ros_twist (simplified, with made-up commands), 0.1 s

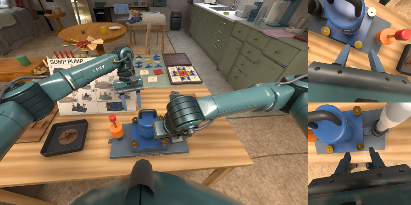R 347 -70 154, 34 5 -94, 13 -99 -1, 50. L 497 58 154, -34 -7 -94, -18 98 0, 50. Base. Camera 111 -6 547, 71 -6 -70, -8 -100 0

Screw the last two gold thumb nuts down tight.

right_twist: {linear: {x: -0.026, y: -0.014, z: 0.054}, angular: {x: 0.00, y: 0.00, z: 0.00}}
right_gripper: {position: 0.050}
left_twist: {linear: {x: 0.017, y: 0.002, z: 0.064}, angular: {x: 0.00, y: 0.00, z: 0.00}}
left_gripper: {position: 0.050}
cmd_vel: {linear: {x: 0.000, y: 0.000}, angular: {z: 0.00}}
